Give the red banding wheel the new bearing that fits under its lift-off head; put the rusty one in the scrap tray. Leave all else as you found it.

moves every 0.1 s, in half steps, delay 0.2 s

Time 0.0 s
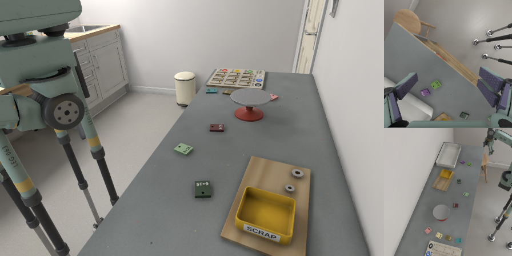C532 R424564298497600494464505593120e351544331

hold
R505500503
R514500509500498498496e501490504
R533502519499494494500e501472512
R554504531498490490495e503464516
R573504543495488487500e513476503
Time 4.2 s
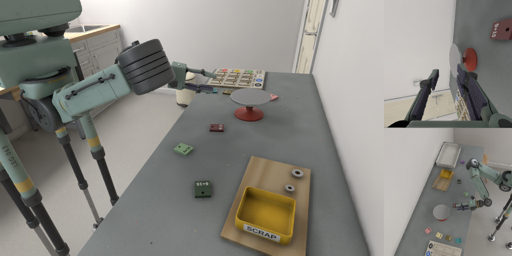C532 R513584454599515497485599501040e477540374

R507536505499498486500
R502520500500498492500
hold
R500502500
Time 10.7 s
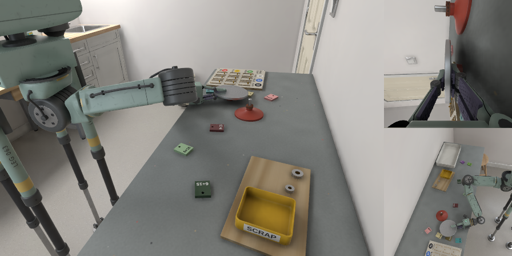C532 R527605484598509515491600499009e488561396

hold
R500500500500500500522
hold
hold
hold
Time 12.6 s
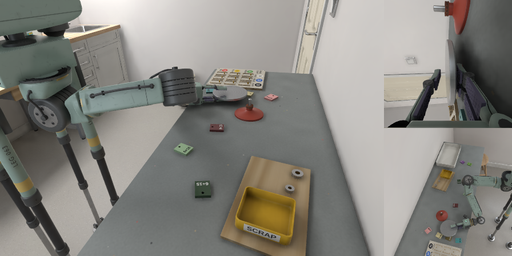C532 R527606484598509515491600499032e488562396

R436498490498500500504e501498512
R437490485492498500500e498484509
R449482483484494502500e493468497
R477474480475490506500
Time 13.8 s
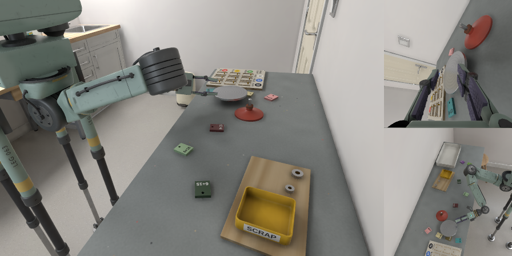C532 R517592474593527523487587453041e481546376

R523484476462486506500e484502456
R525492474465486508500e484500463
R527500474465486508500e488510464
R528506469464486506500e485500470
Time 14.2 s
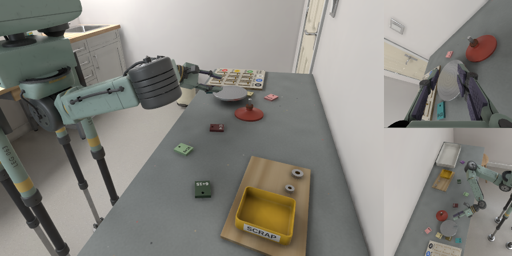C532 R522588469589540523488568428041e478547366

R528510469464488506503e485486477
R528510469462488506500e489496480
R528510469465488508500e492504483
R528512467463486508500e489492486
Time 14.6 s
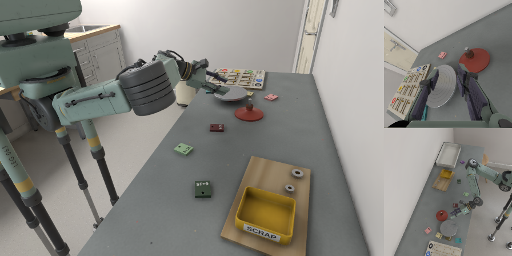C532 R527589463585548520492550414044e475547361

R528510467463486508500e490488490
R528510469465486508500e496500493
R528510469465488508500e503516495
R526510472466488505500e504512499
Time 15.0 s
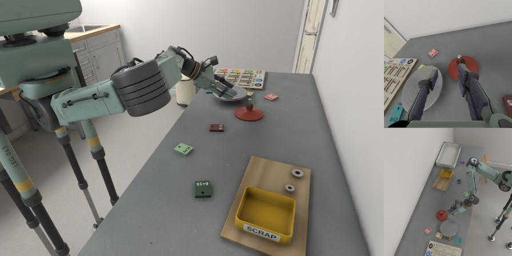C532 R533591457580558514499526403044e473546359

R521508475470490505500e498494502
R516504482480492504500
R508504490488496503500
R505502495494498501500
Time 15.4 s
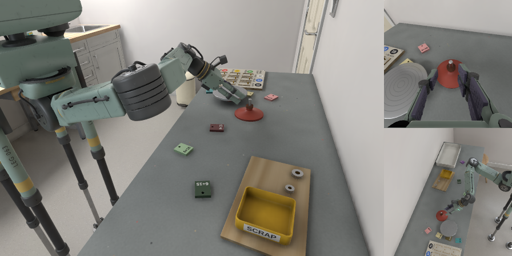C532 R538593451577564507507503400044e473546358

hold
hold
hold
R506506501
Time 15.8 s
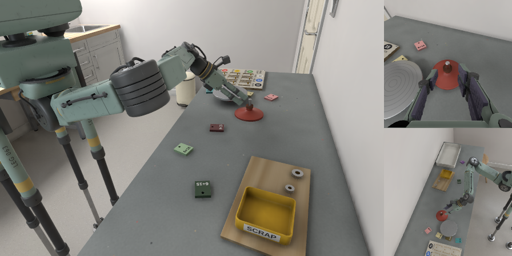C532 R539593450576564506508500400044e473546359

R513516501
R523528503
R530534506
R532534505
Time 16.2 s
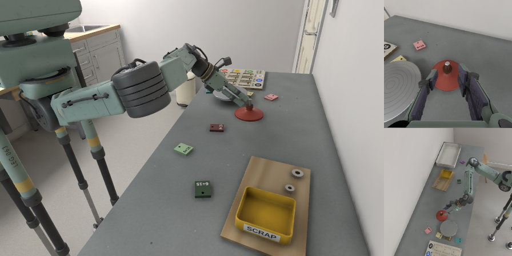C532 R542597451576564506508500400044e474548359

R530526504
R523520501
R517514502
R510508500
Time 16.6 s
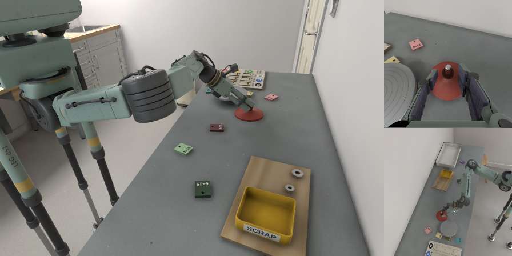C532 R547602451576565506508500400044e477552361

hold
hold
R500500500500500500460
R500500500500500500460
R500500500500500500460
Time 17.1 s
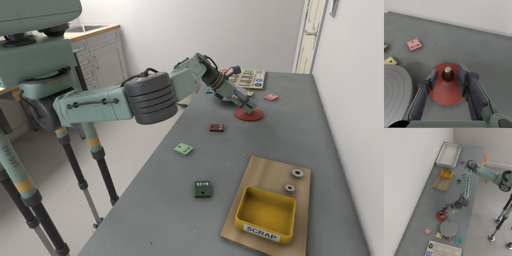C532 R549603451576564506508500400044e477553362

R500500500500500500461
hold
hold
hold
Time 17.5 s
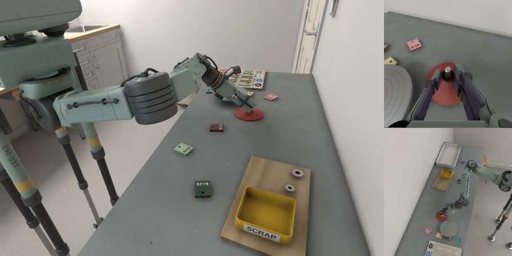C532 R549603451576564506508500400027e477553362

hold
hold
hold
R500490500
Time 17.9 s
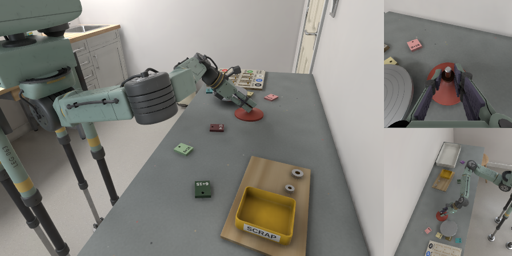C532 R549603452576564506508500400026e477553362

R500476500
R500460500
R500452500
R500444498e490468502
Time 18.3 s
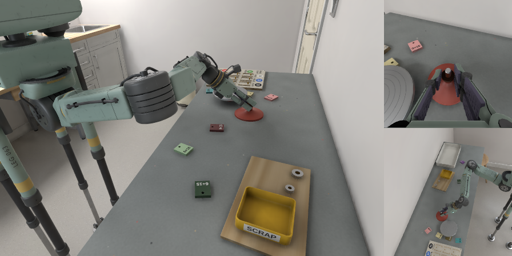C532 R549600452576565506508500400026e476551362

R499446494e487468497
R497450470502504498500e483486477
R495464440502508498500e479518451
R493476411503510495500e466524432
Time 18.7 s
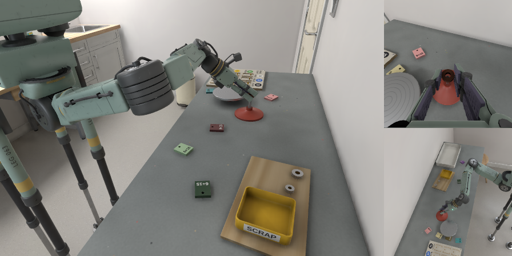C532 R549589451576564506507500400026e474546360

R492486397503510495500
R490490390503512495500
R490492392503512495500
R490494392503512495500
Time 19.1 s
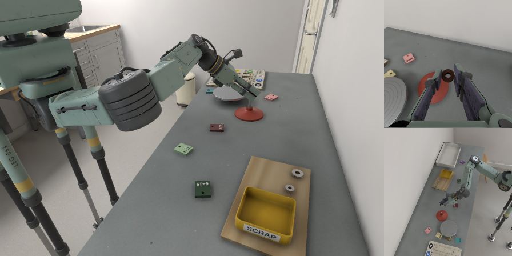C532 R547584432579562502501502400026e465549344

R490492392503512495500
R488492392503512497500e430506442
R489494394502514500500
R490494392503514503500
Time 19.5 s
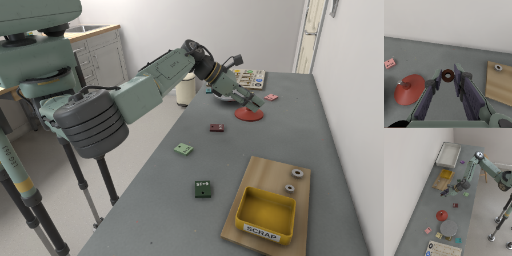C532 R545583409581559497492505400026e450552330

R490496390504514507500
R490498392505512511500
R488500392503512514500
R488502390504514518500
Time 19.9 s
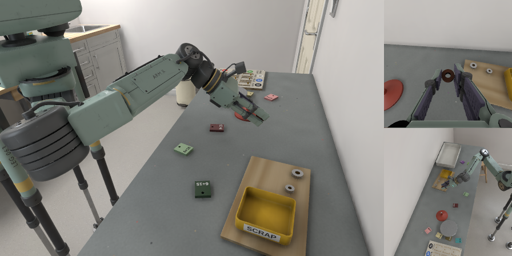C532 R542582384577563490482507402026e437554322

R488502392505514521500e456490485
R489504394506514525500
R488504390505514530500
R486506390505514532500
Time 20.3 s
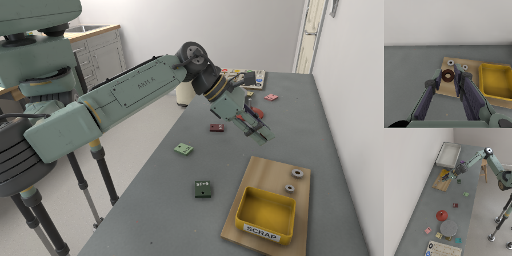C532 R540582364568572486473508404026e427553318

R486508392505516534500
R487512394505516534500e508486507
R488520400505514532500e512488508
R491538424503510522500
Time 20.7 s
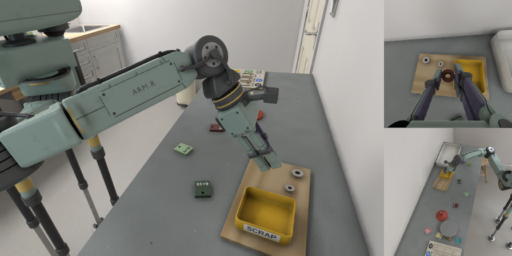C532 R537584339545588484461504408026e427552318

R494554454501506514500
R497550478
R499532494
R500516500
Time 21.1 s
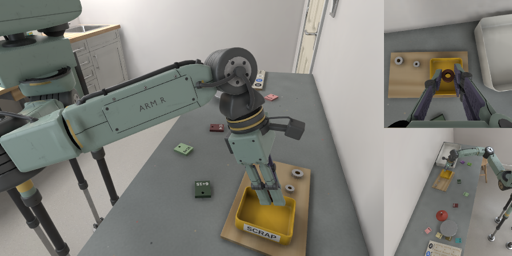C532 R535593328534593484456500410026e428555318

hold
hold
hold
R501502506
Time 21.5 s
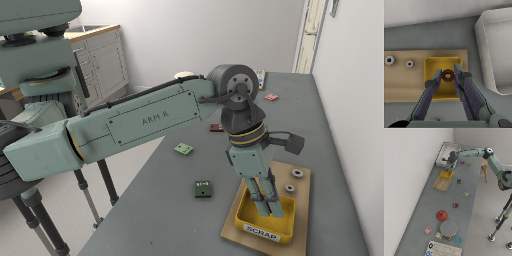C532 R535595328534593484456500410026e428556318

R503508512
R504522518
R506532517e506508501
R505538511e504510499
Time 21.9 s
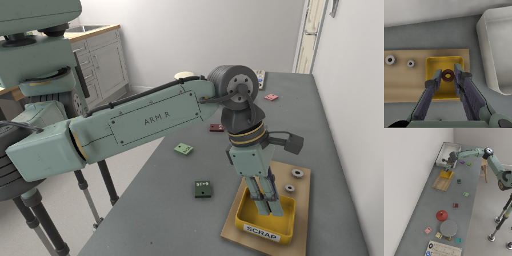C532 R536597330534593483456500410026e429557318

R501534504
R498528500
R500518500
R500510500
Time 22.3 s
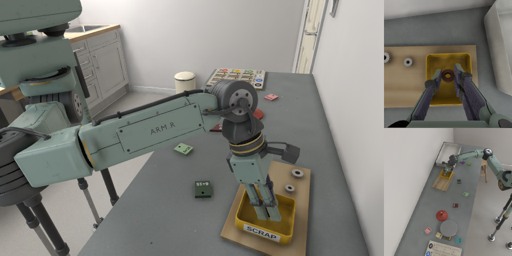C532 R536604331534593484456500410026e429559317

hold
hold
hold
R500498500500500500513
hold
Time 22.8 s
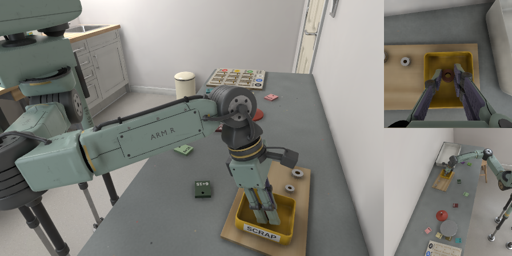C532 R536605331534593484456500410026e429560317

hold
hold
hold
hold
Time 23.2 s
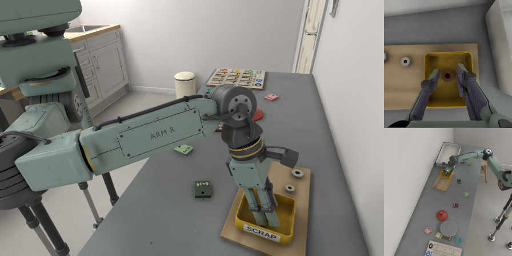C532 R536605331534593484456500410039e429560317

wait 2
R500490500
R500478500
R500456502
R505442505500502502500
R521446522506512507500e541462526
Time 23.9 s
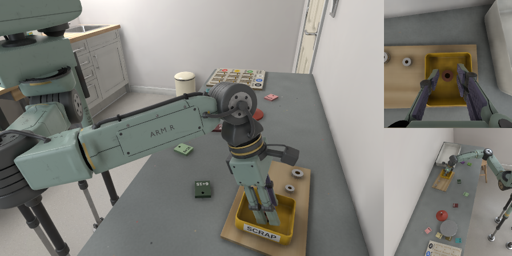C532 R536602331534593484456500410039e429558317

R538462543511520512503e573464541
R552484558512526516500e592476553
R555498562514528515500e597490558
R557504565514530517500e599498568
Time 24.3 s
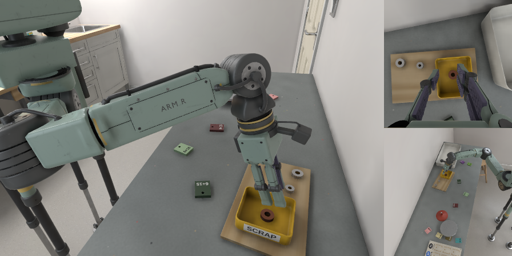C532 R541592337527595486447502415041e442552325

R557506565514530517500e596502575
R557506563514530515500e590504581
R554506560514530515500e583506588
R551504554511526514503e576504592
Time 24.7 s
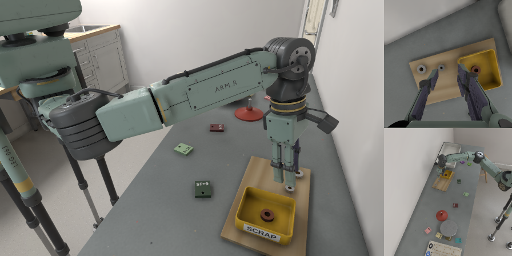C532 R555593352510599492428502430042e461552340

R543504548511522512500
R530502534508516507500
R518502518503510503500
R508500507500504502500
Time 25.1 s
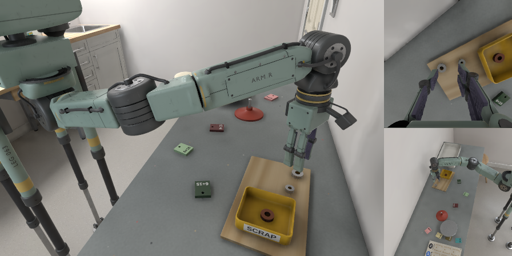C532 R564594362501600500418500443045e475553358

hold
hold
R502500500
hold
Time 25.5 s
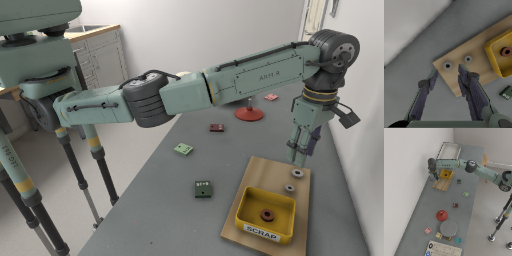C532 R564594363500600500417500444045e477553360

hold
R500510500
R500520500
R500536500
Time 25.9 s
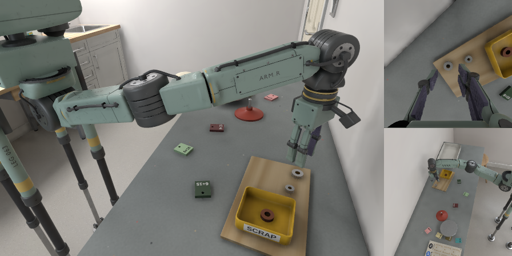C532 R565594363500600500417500444045e477554360

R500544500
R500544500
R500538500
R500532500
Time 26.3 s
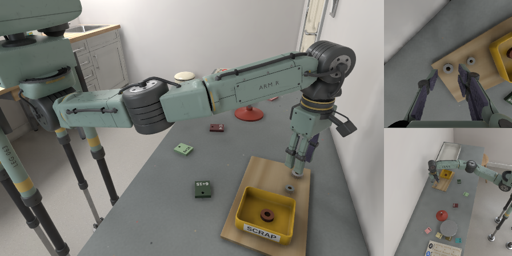C532 R565602363500600500417500444045e476558357

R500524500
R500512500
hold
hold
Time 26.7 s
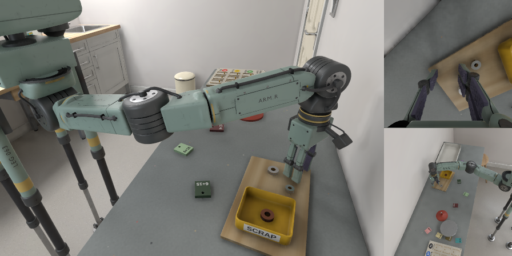C532 R565608363500600500417500444045e476561356

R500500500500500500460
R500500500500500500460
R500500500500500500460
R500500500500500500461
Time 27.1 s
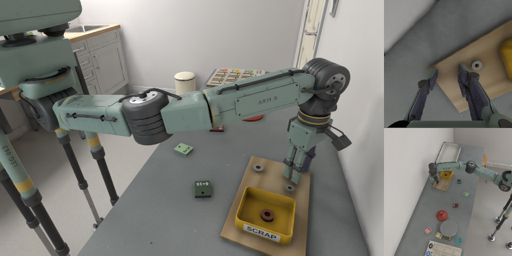C532 R565608363500600500417500444039e476561356

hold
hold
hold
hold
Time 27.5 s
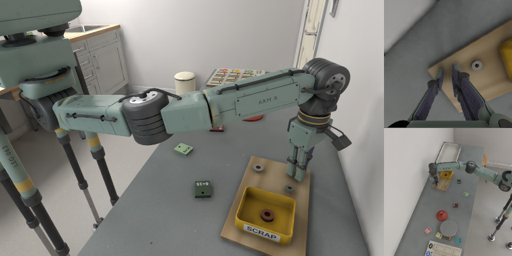C532 R565608363500600500417500444005e476561356

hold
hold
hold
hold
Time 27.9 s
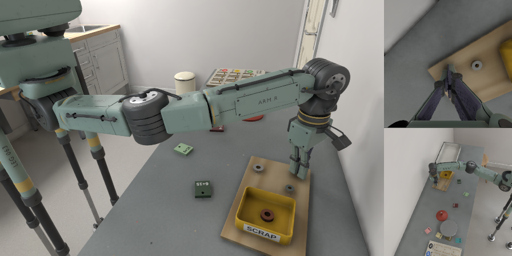C532 R565608363500600500417500444000e476561356

R492496502500500500510
R482490504500500500515
R465480508e469482460
R450472513500500500525
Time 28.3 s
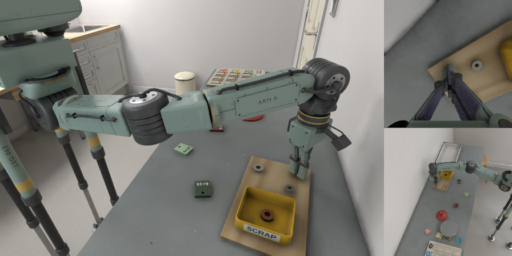C532 R564608363500600500417500444002e474560354

R434462517
R425456521502500502520
R427458520e450476452
R438464516500500502510
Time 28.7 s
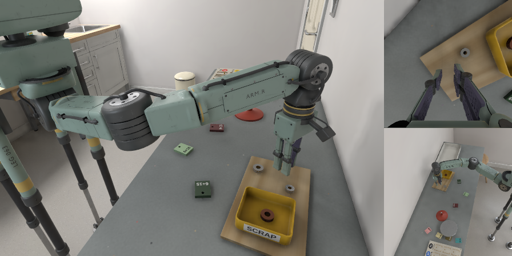C532 R551600367500600500417500444035e465556343

R457476511
R473486508
R489492505
R496496501
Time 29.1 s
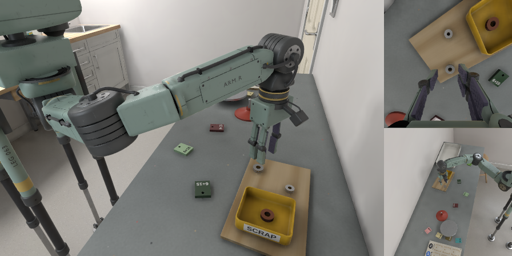C532 R541595369500600500417500444045e459553337

hold
hold
R500510500
R500522500
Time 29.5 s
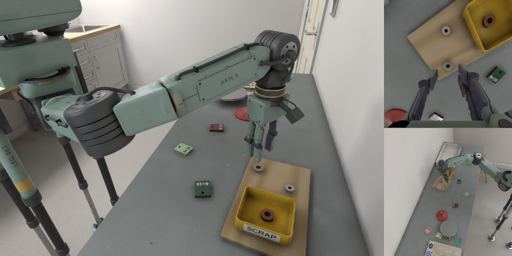C532 R541594369500600500417500444045e459552337

R500536500
R500546500e494516491
R500546500e494518491
R500538500
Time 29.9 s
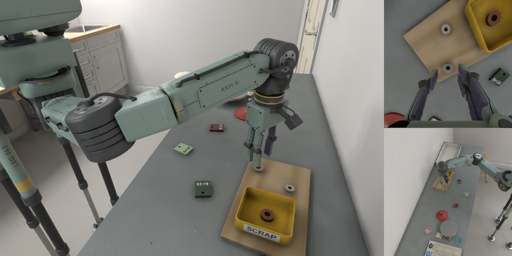C532 R541601369500600500417500444045e458556336

R500530500
R500524500
R500512500
hold
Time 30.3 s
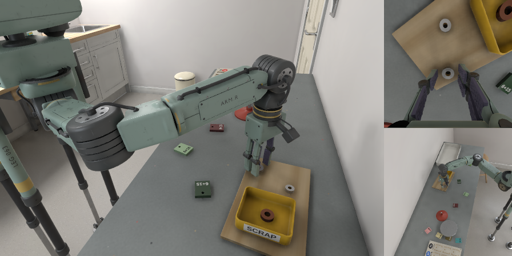C532 R541608369499600500417499444045e458559335

R500500500
R500500500500500498460
R500500500500500500460
R500500500500500500460
R500500500500500500460
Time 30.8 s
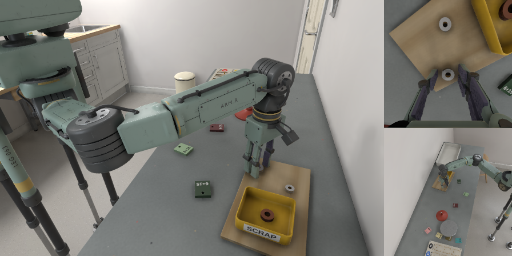C532 R541608369500600500417500444043e458559335

hold
hold
hold
hold
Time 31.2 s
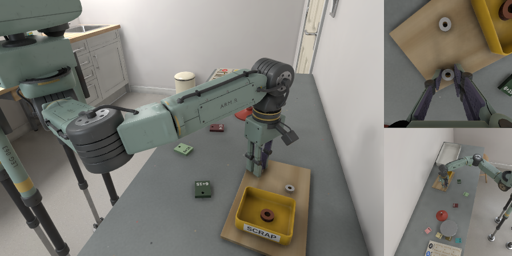C532 R541608369500600500417500444027e458559335

hold
hold
R500488500
R500474500
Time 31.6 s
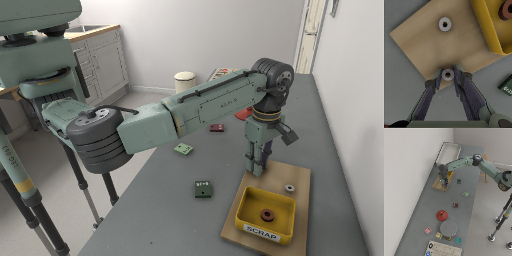C532 R541608369500600500417500444026e458559335

R500448502e500472508
R501428504502502498500e500462510
R503418522502502491500e496460509
R507424541502502481500e491464504
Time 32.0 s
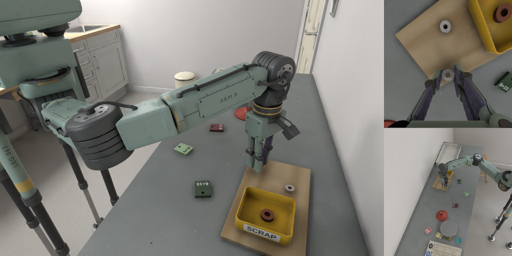C532 R541599370501600500417501445026e458554336

R510448563502504471500e487476497
R513466577504506464500e483490489
R512480583506506462500e485496489
R515482587506506462500e490496494
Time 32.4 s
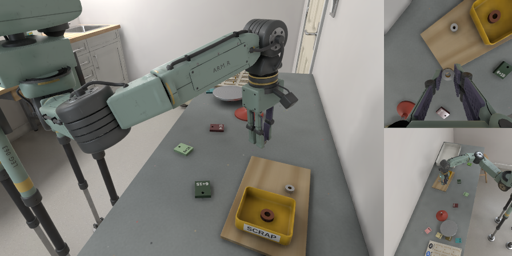C532 R542587379516599501417514447026e456549336

R515482597506506464500e503494505
R516482607505508468500e519490520
R514488612504508481500e538484543
R515494615503508493500e553480564
